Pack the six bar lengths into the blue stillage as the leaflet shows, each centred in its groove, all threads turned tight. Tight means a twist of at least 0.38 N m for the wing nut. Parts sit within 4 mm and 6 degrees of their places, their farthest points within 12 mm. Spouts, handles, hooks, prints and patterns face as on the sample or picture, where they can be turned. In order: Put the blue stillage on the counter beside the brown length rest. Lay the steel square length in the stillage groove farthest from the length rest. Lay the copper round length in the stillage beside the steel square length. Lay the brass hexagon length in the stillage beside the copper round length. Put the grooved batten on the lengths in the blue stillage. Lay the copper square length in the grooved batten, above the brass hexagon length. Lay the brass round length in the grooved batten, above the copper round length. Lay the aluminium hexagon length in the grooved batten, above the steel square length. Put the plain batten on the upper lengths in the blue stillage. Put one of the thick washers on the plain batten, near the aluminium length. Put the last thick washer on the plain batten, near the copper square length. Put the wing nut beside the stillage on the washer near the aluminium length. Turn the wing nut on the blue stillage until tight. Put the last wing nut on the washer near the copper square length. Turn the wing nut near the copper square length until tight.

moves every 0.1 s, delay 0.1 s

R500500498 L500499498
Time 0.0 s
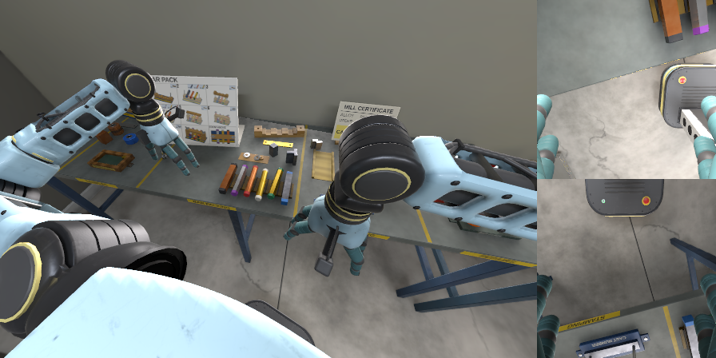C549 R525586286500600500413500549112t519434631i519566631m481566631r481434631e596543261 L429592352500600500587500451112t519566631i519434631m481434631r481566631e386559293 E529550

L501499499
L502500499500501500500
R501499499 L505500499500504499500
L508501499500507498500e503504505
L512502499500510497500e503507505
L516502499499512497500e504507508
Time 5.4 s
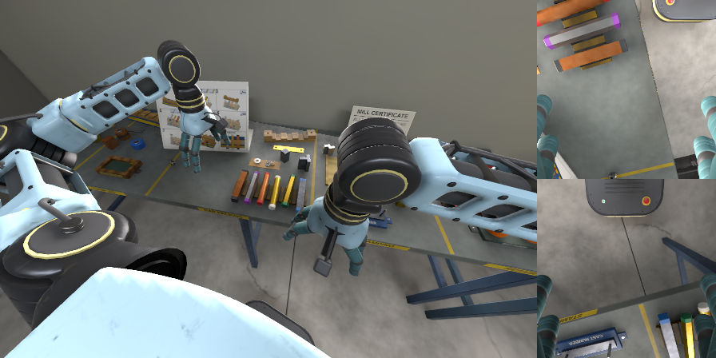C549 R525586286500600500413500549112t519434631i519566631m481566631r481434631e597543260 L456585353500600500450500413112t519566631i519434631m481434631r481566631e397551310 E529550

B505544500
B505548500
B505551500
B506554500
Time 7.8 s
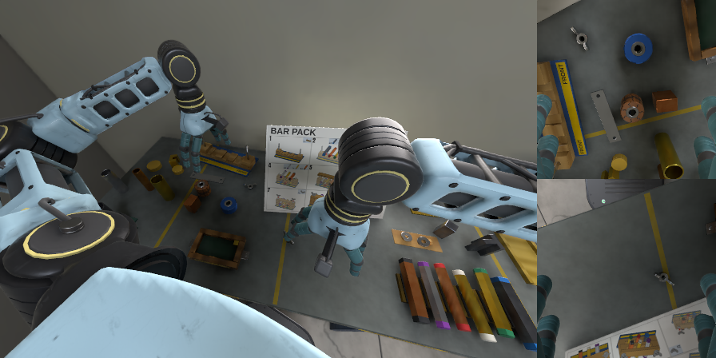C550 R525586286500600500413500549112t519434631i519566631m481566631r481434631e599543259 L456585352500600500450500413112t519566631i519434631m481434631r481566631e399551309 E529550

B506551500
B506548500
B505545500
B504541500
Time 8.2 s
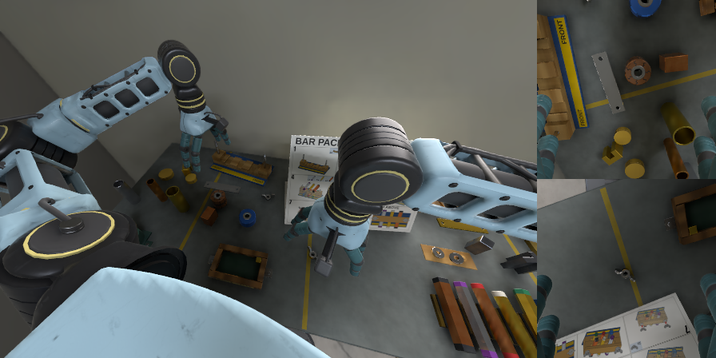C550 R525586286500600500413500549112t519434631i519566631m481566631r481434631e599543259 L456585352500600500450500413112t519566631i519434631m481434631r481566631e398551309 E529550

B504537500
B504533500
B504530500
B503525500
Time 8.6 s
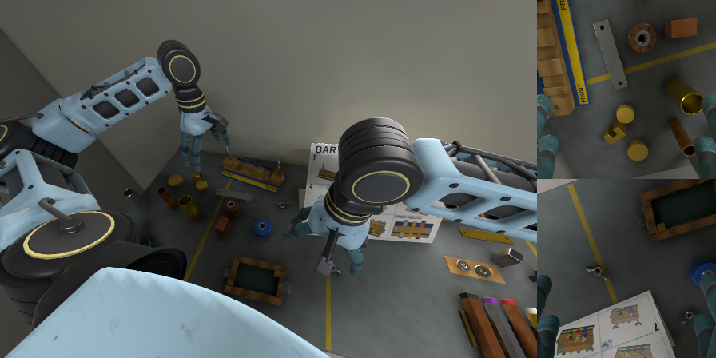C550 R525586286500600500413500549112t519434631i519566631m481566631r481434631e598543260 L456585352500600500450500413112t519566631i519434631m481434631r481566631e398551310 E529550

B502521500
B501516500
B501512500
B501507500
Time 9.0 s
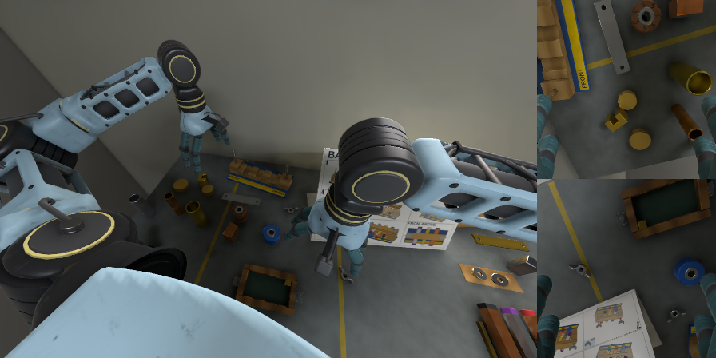C550 R525586286500600500413500549112t519434631i519566631m481566631r481434631e597543260 L456585352500600500450500413112t519566631i519434631m481434631r481566631e397551310 E529550

hold
hold
hold
hold
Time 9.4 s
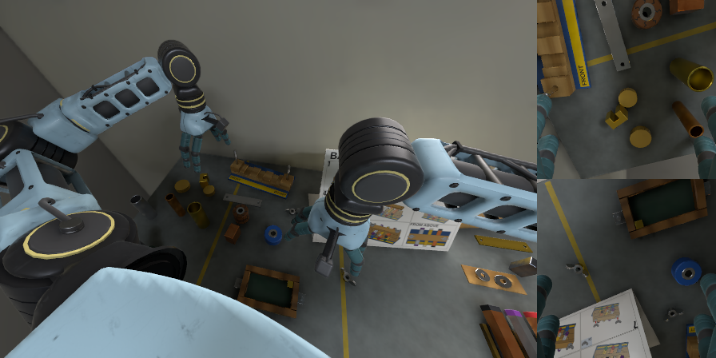C550 R525586286500600500413500549112t519434631i519566631m481566631r481434631e596543260 L456585352500600500450500413112t519566631i519434631m481434631r481566631e396551311 E529550

hold
R502500499t500501500i500499500m500499500r500501500 L501501500t500499500i500501500m500501500r500499500
R513501498500499500500t500512500i500488500m500488500r500512500 L510505505500499500500t500488500i500512500m500512500r500488500
R528503497500498500500 L522512512500498500500
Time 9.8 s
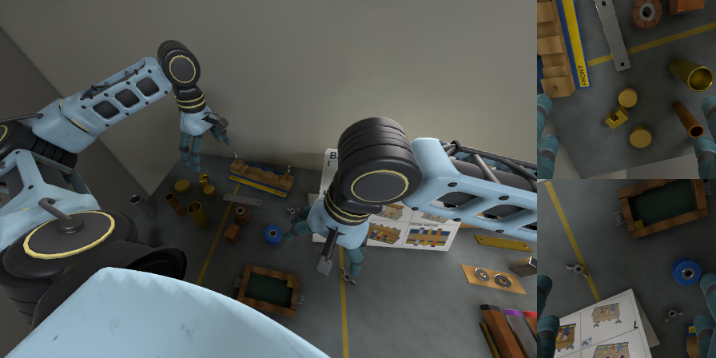C549 R525586286500600500413500549112t519435631i519565631m481565631r481435631e596543261 L456585353500600500451500413112t519565631i519435631m481435631r481565631e396551311 E529550

R546505496500497500500t500511500i500489500m500489500r500511500 L536520522500497500500t500489500i500511500m500511500r500489500
R559506495500496500500t500511499i500490499m500490499r500510499 L546526529501496500500t500489500i500511500m500511500r500489500
R566507494500495500500t500511500i500489500m500489500r500510500 L552529533501495500500t500489500i500511500m500511500r500489500
R568507493500495500500t500511500i500489500m500489500r500511500 L553531533501495500500t500489500i500511500m500511500r500489500
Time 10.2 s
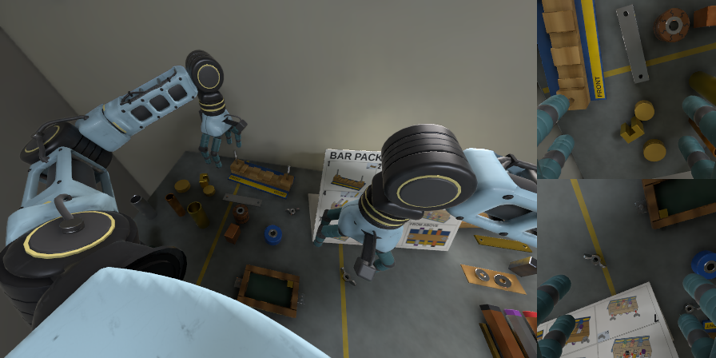C549 R540588285500600500411500546083t519451631i519550631m481550631r481450631e605545252 L468592360500600499454499411084t519549631i519449632m481449632r481551632e404557319 E529550

R569507493500495499500t500512500i500489500m500489500r500511500 L553531533501495500500t500489500i500511500m500511500r500489500
R569507494500495499500t500511500i500489500m500489500r500511500 L551530532502496500500t500496500i500509500m500509500r500491500
R570507494500495499500t500512500i500489500m500489500r500511500e520505444 L544526528502496500500t500496500i500504500m500504500r500496500
R570508494500495499500t500512500i500488500m500488500r500512500e515503447 L535520522t500499500
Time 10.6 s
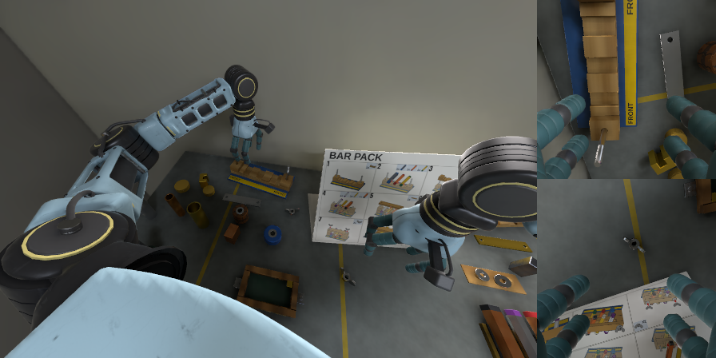C549 R562590283499600500409499541056t519465631i519538631m481538631r481462631e616549233 L484602371500600499459499409062t519539631i519461632m481461632r481539632e421565329 E529550

R570508494500495499500t500511500i500488500m500488500r500512500 L522512513t500492499i500510499m500510499r500490499
R570507494500495499500t500506500i500489500m500489500r500511500 Lt500499500i500501500m500501500r500499500
R570507494500495499500t500503500i500494500m500494500r500506500 Lt500492499i500512498m500512498r500488498
R570507494500495499500t500503499i500496499m500496499r500504499 Lt500503500i500497500m500497500r500503500
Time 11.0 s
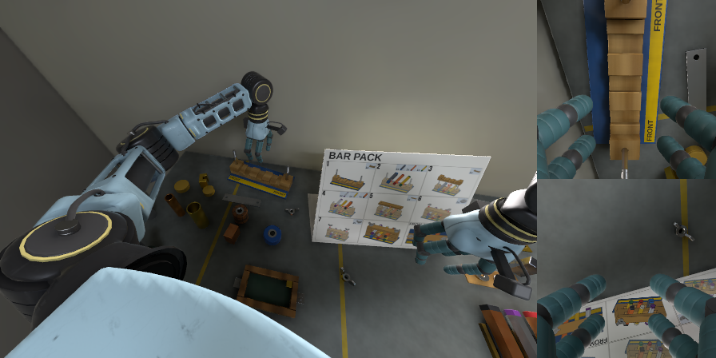C549 R585593282499600500407499535032t519477631i519525632m481525632r481475632e620551216 L492606376500600500460499408053t519534631i519466631m481466631r481534631e431567332 E529550

R569507495500495499500t500501500 Li500497500m500497500r500503500
R570507495500495499500i500499500m500499500
R570507495500495499500
R570507495500495499500
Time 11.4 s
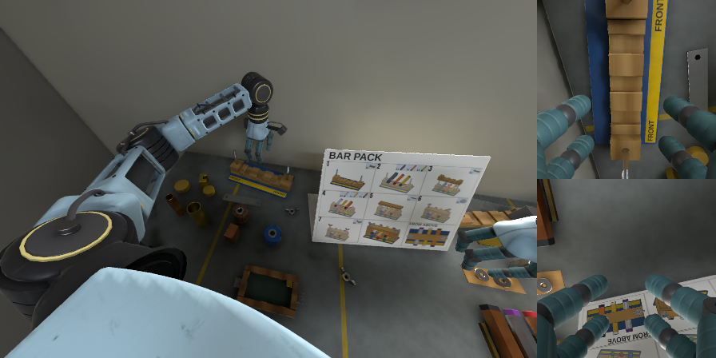C549 R608596280499600500405499530028t519478631i519523631m481523631r481478631e620552206 L492606376500600500460500408056t519536631i519464631m481464631r481536631e431567332 E529550

R568507495500495498500
R565507495500495498500
R556506495501495498500
R544505496
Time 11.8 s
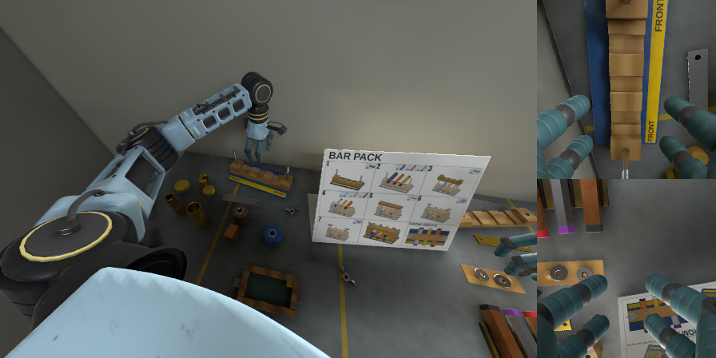C549 R631598278499600500403499524029t519478631i519523631m481523631r481478631e620553203 L492606376500600500460500408057t519537631i519464631m481464631r481536631e431567332 E529550

R527503498500498499500
R513501499500499499500
hold
hold
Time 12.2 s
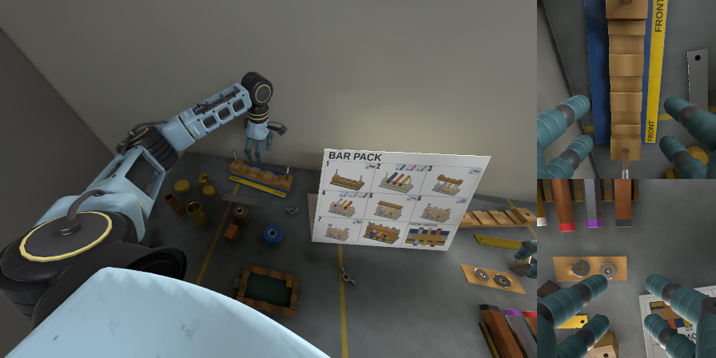C549 R640599278499600500402500522029t519478631i519523631m481523631r481478631e620553204 L492606376500600500460500408057t519537631i519464631m481464631r481536631e431567332 E529550

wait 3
L499500500
R498498499 L498500500
hold
hold
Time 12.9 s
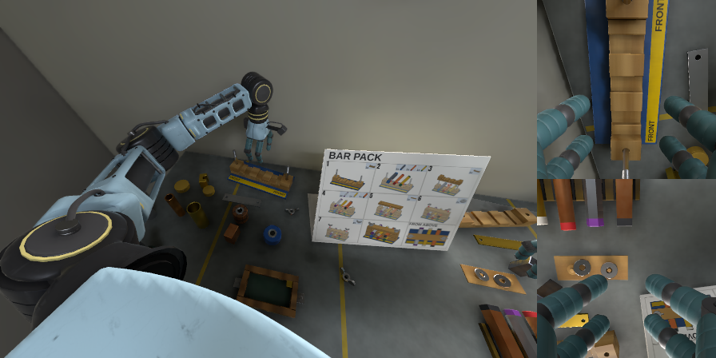C549 R640599278500600500402500522029t519478631i519523631m481523631r481478631e620553204 L492606376500600500460500408057t519537631i519464631m481464631r481536631e431567332 E529550

hold
hold
L499511499
L500523499500499500500
L500537499
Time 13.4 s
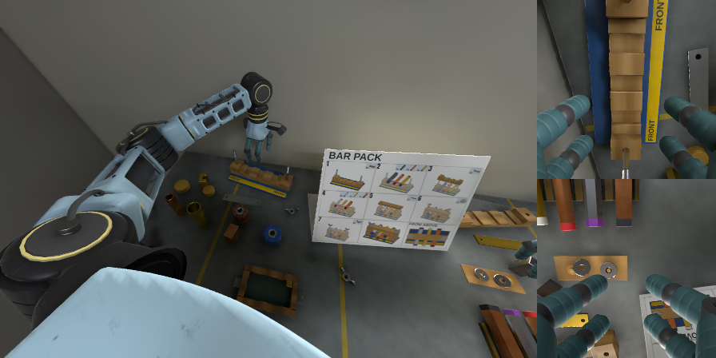C549 R640599278500600500402500522029t519478631i519523631m481523631r481478631e620553204 L492607376500600500460500408057t519537631i519464631m481464631r481536631e431567332 E529550

L500544499
L499548499e500513496
L499547499
L499542499500500499500
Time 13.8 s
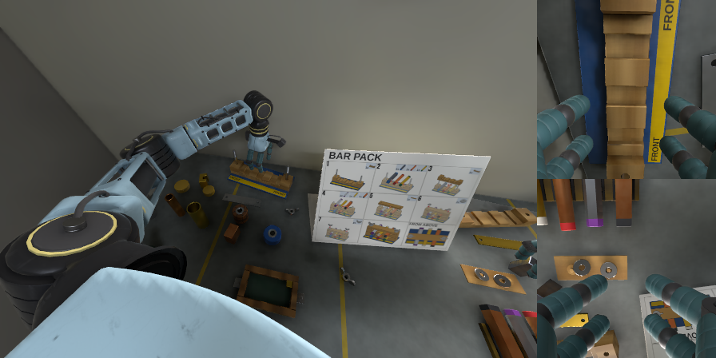C549 R640599278500600500402500522029t519478631i519523631m481523631r481478631e620553204 L492621376499600500461500408057t519537631i519464631m481464631r481536631e431572330 E529550

L499535499
L499528499
L499521499
L499514499
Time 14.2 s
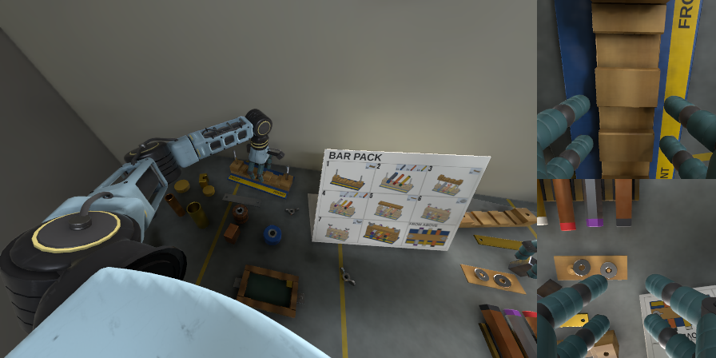C549 R640599278500600500402500522029t519478631i519523631m481523631r481478631e620553204 L492633376500600500461500408057t519537631i519464631m481464631r481536631e431576329 E529550

hold
hold
Lt500494500i500506500m500506500r500494500
Lt500497500i500505500m500505500r500495500
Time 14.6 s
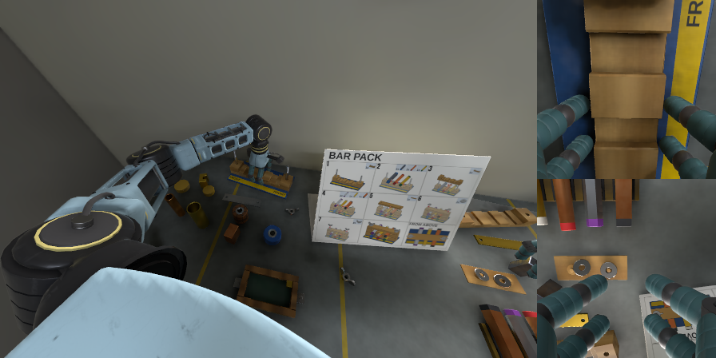C549 R640599278500600500402500522029t519478631i519523631m481523631r481478631e620553204 L492637376500600500461500408057t519537631i519464631m481464631r481536631e431577329 E529550

Lt500485497i500522495m500522495r500478495
Lt500495500i500505500m500505500r500495500
Lt500497500i500506499m500506499r500494499
Lt500483496i500526492m500526492r500474492
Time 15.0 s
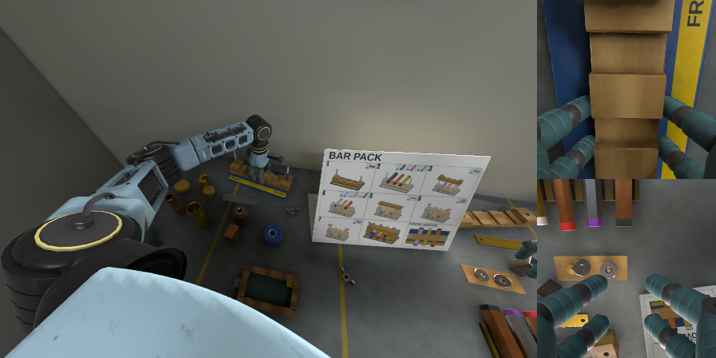C549 R640599278500600500402500522029t519478631i519523631m481523631r481478631e620553204 L492637376500600500461500408046t519531631i519469631m481469631r481531631e431577329 E529550

Lt500470490i500544480m500544480r500456480
Lt500466485i500550472m500550472r500450472
hold
Lt500467486
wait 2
L499492498
L499486497
L499480496
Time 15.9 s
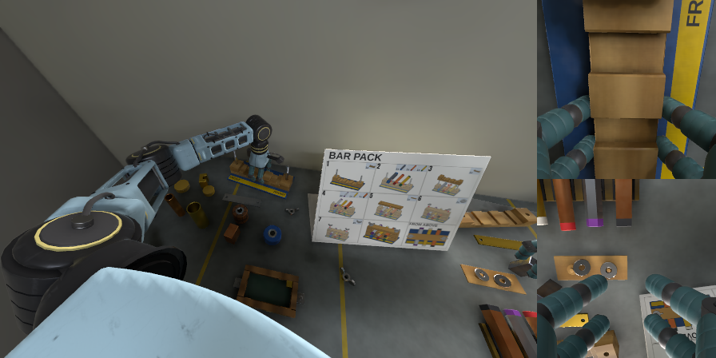C550 R640599277500600500402500522029t519478631i519523631m481523631r481478631e620553203 L492637376500600500461500408043t519529630i519470631m481470631r481529631e431577328 E529550

L499475496
L499476496
L500474496
R500500497
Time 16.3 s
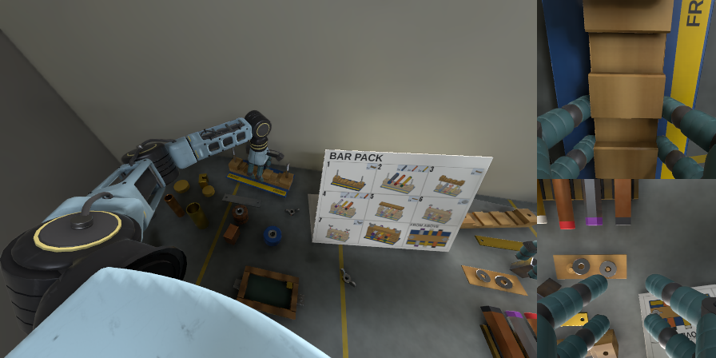C550 R640599277500600500402500522029t519478631i519523631m481523631r481478631e620553202 L491633374500600500461500408043t519529630i519470631m481470631r481529631e430575328 E529550

hold
hold
hold
L499482494
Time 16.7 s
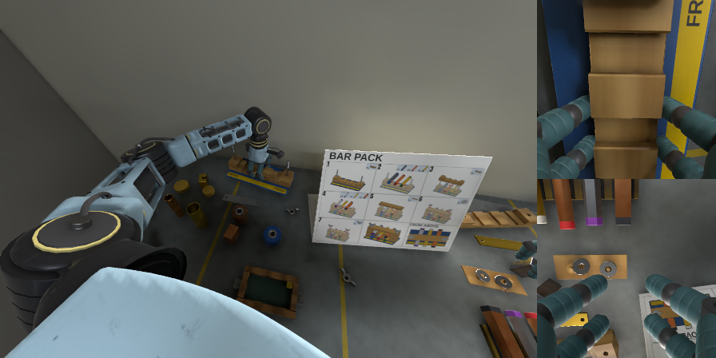C550 R640599277500600500402500522029t519478631i519523631m481523631r481478631e620553202 L491630374500600499461500408043t519529630i519470631m481470631r481529631e429575328 E529550

L498471489
L497460484
L495455478
L494455469
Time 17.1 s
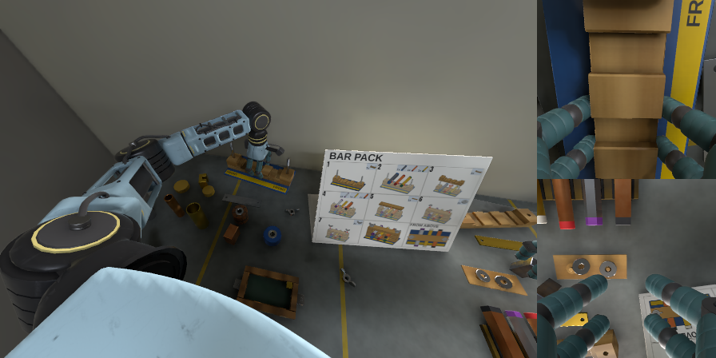C550 R640599277500600500402500522029t519478631i519523631m481523631r481478631e620553202 L491624372500600500461500408043t519529630i519470631m481470631r481529631e427573328 E529550

L492457461
L490463453
L488467449e477489492
Re500497503 L488472446e477489491
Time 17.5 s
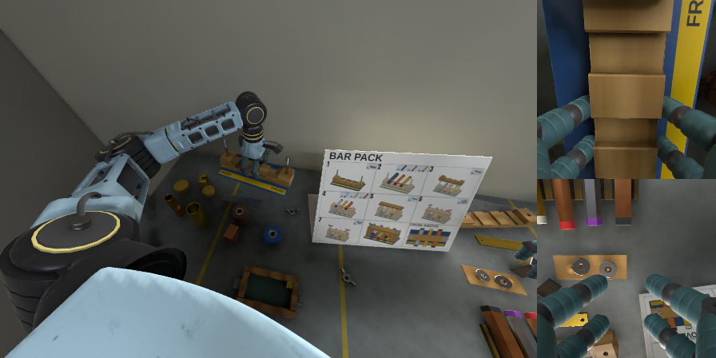C550 R640599277500600500402500522029t519478631i519523631m481523631r481478631e620553202 L488612360501600500461501408043t519529630i519470631m481470631r481529631e421570326 E529550

L488475445e477489490
L488478446e479489490
L488479448e480489490
L490481456e484491492
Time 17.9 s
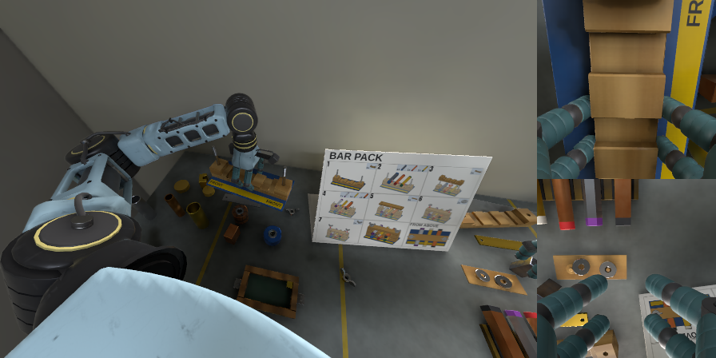C550 R640599277500600500402500522029t519478631i519523631m481523631r481478631e620552203 L484606343501600501461501408043t519529630i519470631m481470631r481529631e412566323 E529550

L492484465e491493495
L495488478e496496498
Le499498500
L499493495
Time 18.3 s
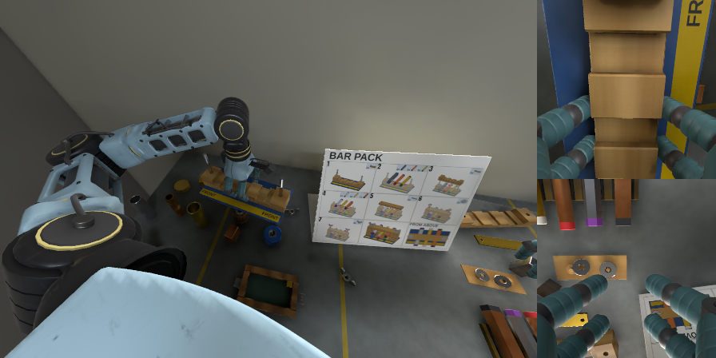C550 R640599277500600500402500522029t519478631i519523631m481523631r481478631e620552203 L482603333501600500461501408043t519529630i519470631m481470631r481529631e407564320 E529550

hold
hold
hold
B499497500
B497490500
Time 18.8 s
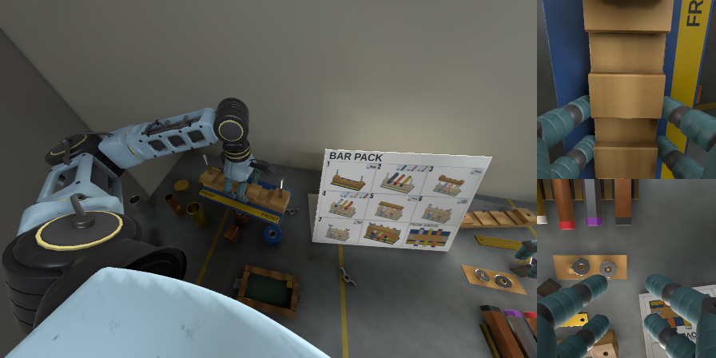C550 R640599277500600500402500522029t519478631i519523631m481523631r481478631e620552203 L481603332500600500461500408043t519529630i519470631m481470631r481529631e407563320 E529550

B493478500
B490467500
L504491494501500501500 B486456500
L504491494 B484448500
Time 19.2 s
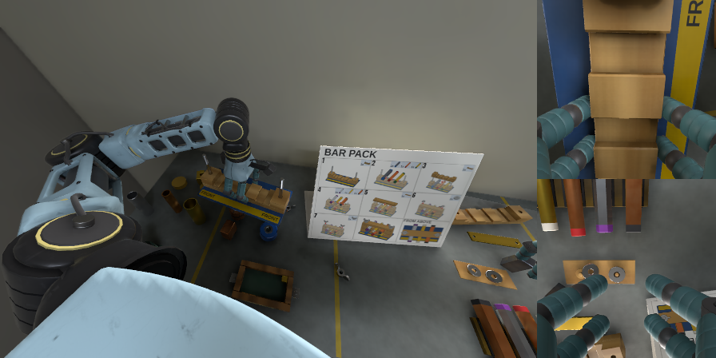C550 R641599276501600499402501522029t519478631i519523631m481523631r481478631e621552201 L482604331501600499461499408043t519529630i519470631m481470631r481529631e409563318 E529550

B481441500
B480437499
B480435499
B481436500
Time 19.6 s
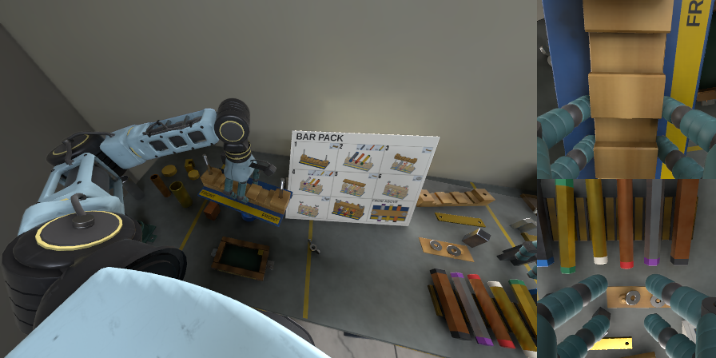C550 R640599277500600500402500522029t519478631i519523631m481523631r481478631e620552202 L482603332500600500461500408043t519529630i519470631m481470631r481529631e408564320 E529550

B481439500
B482444500
B484451500
B488460500
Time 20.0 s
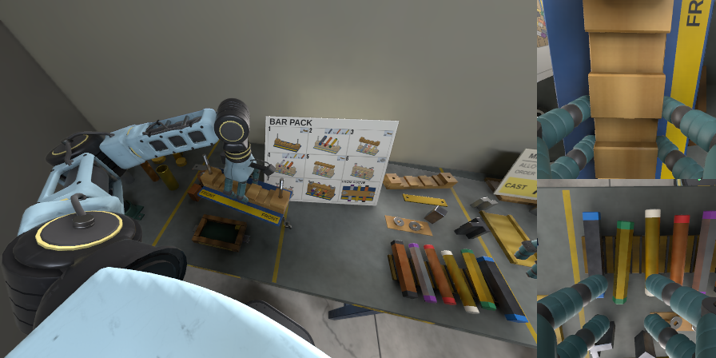C550 R640599278500600500402500522029t519478631i519523631m481523631r481478631e619552203 L481603332500600500461500408043t519529630i519470631m481470631r481529631e407564321 E529550

B491470500
B494481500
hold
hold
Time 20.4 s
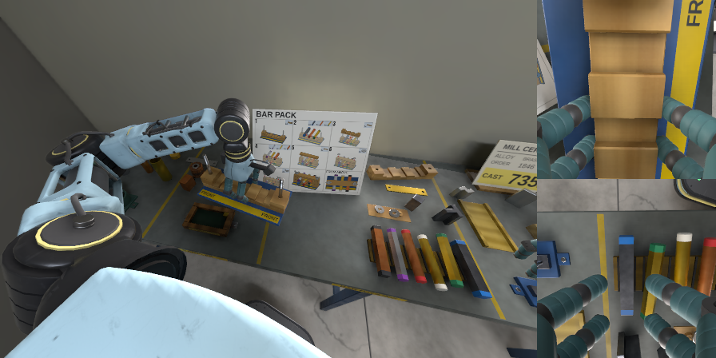C549 R639599278500600500402500522029t519478631i519523631m481523631r481478631e619552204 L481603333499600500461500408043t519529630i519470631m481470631r481529631e406564321 E529550

hold
hold
hold
hold
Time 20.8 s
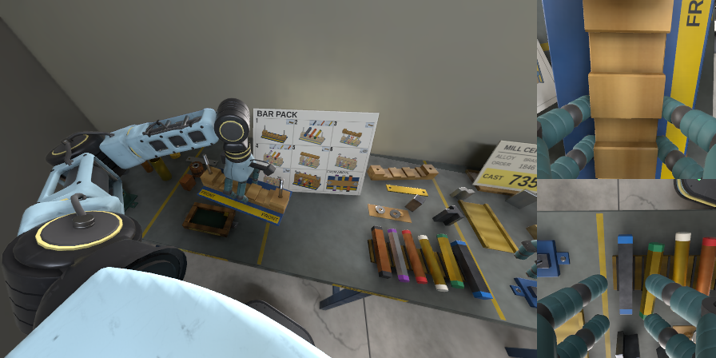C550 R640599277500600500402500522029t519478631i519523631m481523631r481478631e621552202 L482604332500600500461500408043t519529630i519470631m481470631r481529631e408564320 E529550

hold
hold
hold
R499511499 L508495493500498500500
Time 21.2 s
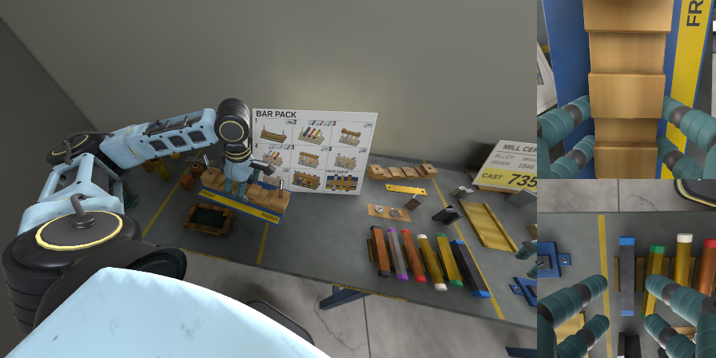C550 R640599277500600500402500522029t519478631i519523631m481523631r481478631e620552203 L481603332500600500461500408043t519529630i519470631m481470631r481529631e407564320 E529550

R500525499 L519498487500496500500
R501542500 L533502480500494500500
R502551501 L543505475501492500500
R502549501 L549507472501491500500e548518521
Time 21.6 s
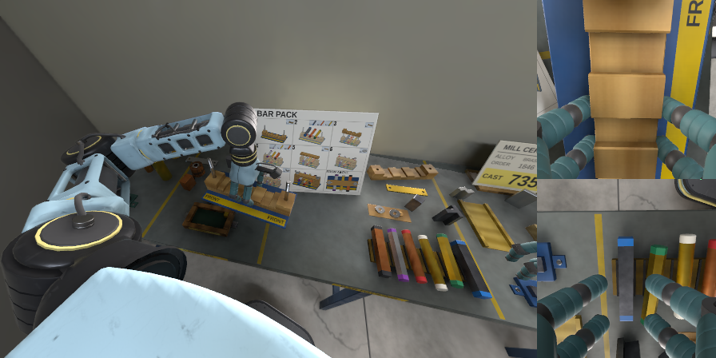C550 R640606278500600500402500522029t519478631i519523631m481523631r481478631e620554203 L487605329500600500464500407043t519529630i519470631m481470631r481529631e413567323 E529550

R501539500 L551508471501490499500e551510520
R500524499 L551509470500490499500e552502519
R499511498 L550509470500490499500e555506514
L550511470500490499500e555507510
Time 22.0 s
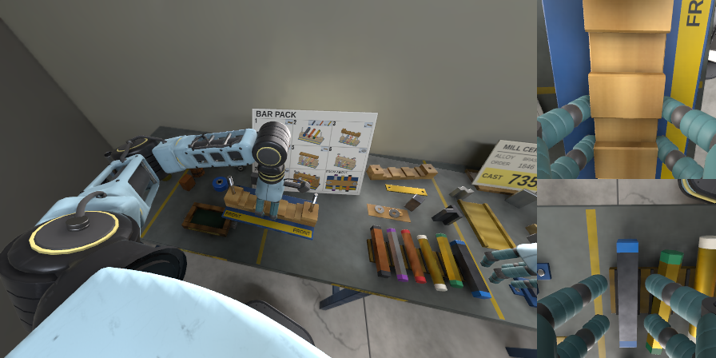C550 R640620279500600499402500522029t519478631i519523631m481523631r481478631e619557204 L502610321499600500475500403043t519529630i519470631m481470631r481529631e428572329 E529550

L549512471501490499500e555503507
L547516472500491500500e552503503
L543518475500491499500e547505499
L533521480500493499500e536510495
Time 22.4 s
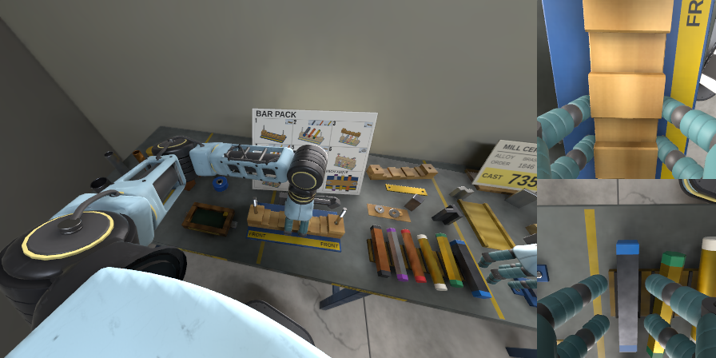C550 R640621279500600500402500522029t519478631i519523631m481523631r481478631e619558204 L519617311499600501486500401043t519529630i519470631m481470631r481529631e447574332 E529550

L522523486e523512494
L511525492e511512494
L503525496500499499500e503511495
L499521498e499508496
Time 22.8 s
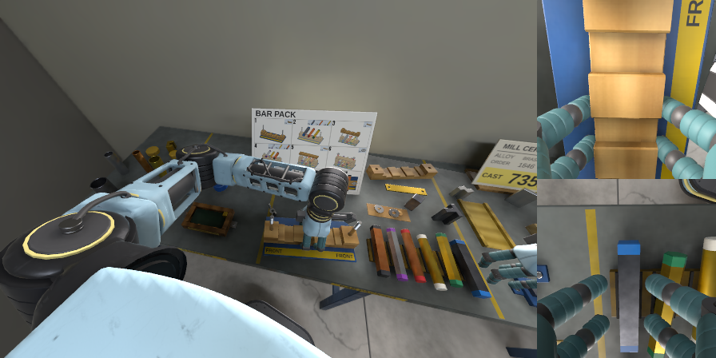C550 R640621279500600500402500522029t519478631i519523631m481523631r481478631e619558205 L528627306499600501492500400043t519529630i519470631m481470631r481529631e456578330 E529550

L498515499e499506497
L498509499e499503498
L498511499t500474491i500540482m500540482r500461482e500502499
L498507499t500491498i500515497m500515497r500486497
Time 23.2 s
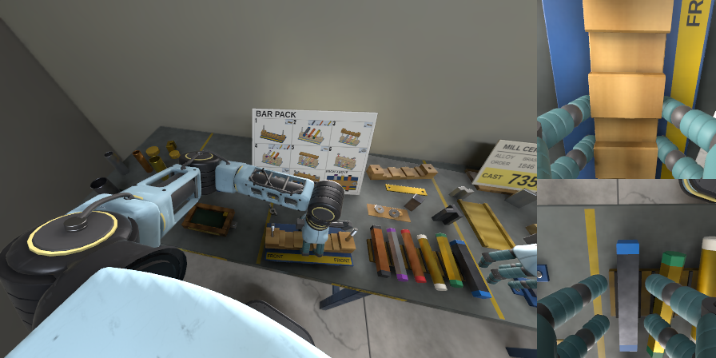C550 R640621279500600500402500522029t519478631i519523631m481523631r481478631e619558204 L529635306500600500493500400043t519529630i519470631m481470631r481529631e456582328 E529550

Lt500501500i500499500m500499500r500501500
Lt500503500i500497500m500497500r500503500
Lt500505500i500496500m500496500r500505500
Lt500506500i500495500m500495500r500506500
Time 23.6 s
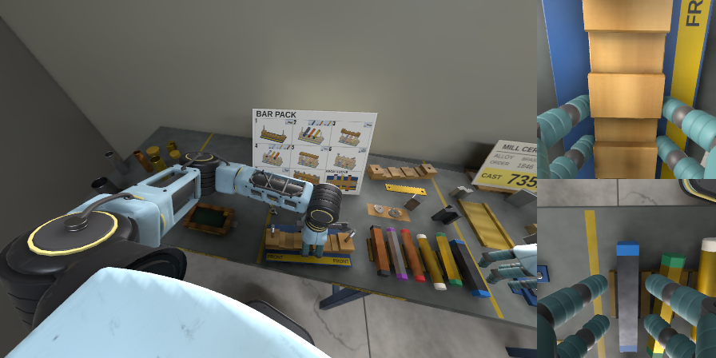C549 R640621279500600500402500522029t519478631i519523631m481523631r481478631e619558205 L529637306500600501493501400048t519532630i519468631m481467631r481531631e456582329 E529550

Lt500504501i500496500m500496500
Li500498500m500498500r500503500
Lr500501500
hold
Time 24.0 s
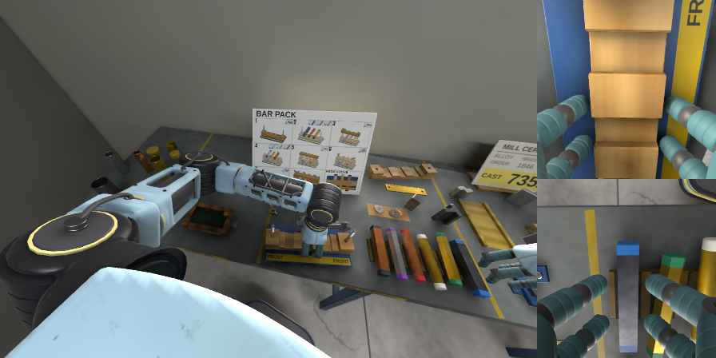C549 R640621279500600500402500522029t519478631i519523631m481523631r481478631e619558205 L529637306500600500493500400057t519537631i519464631m481463631r481537631e456582329 E529550

hold
hold
hold
R498498499
L498499500
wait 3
R500505507 L499488500
R501512515 L499475500
R502521522 L497458501
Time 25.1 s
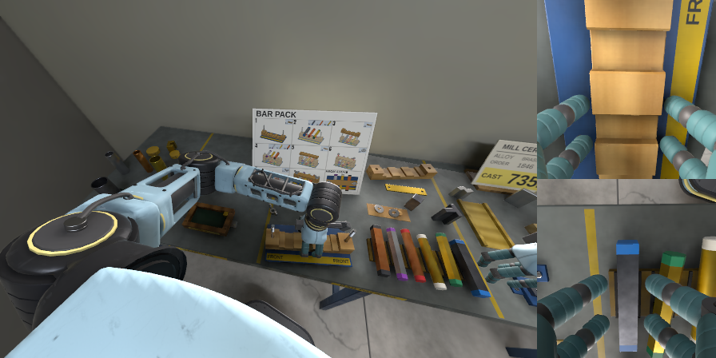C549 R640622280500600500402500522029t519478631i519523631m481523631r481478631e619558206 L529635307500600501493500400057t519537631i519464631m481463631r481537631e456581329 E529550

R503526524 L494448503
R502527518 L486443509
R501526510 L478444515e483469512
R499522503 L467451522e470464512
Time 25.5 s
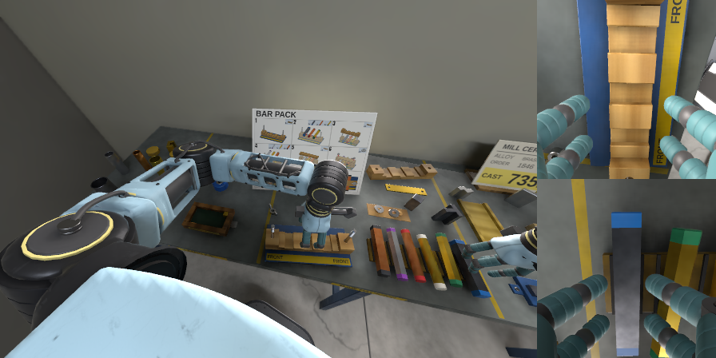C549 R642630287499600500402500522029t519478631i519523631m481523631r481478631e619561214 L526619308500600500493501400057t519537631i519464631m481463631r481537631e455576331 E529550

R499517500t500506500i500494500m500494500r500505501 L460460527e459466509
R498511500r500509501 L453470532
Rt500506500i500494500m500494500r500504501 L450479535
Rt500501500i500500499m500500499r500503500 L447486537
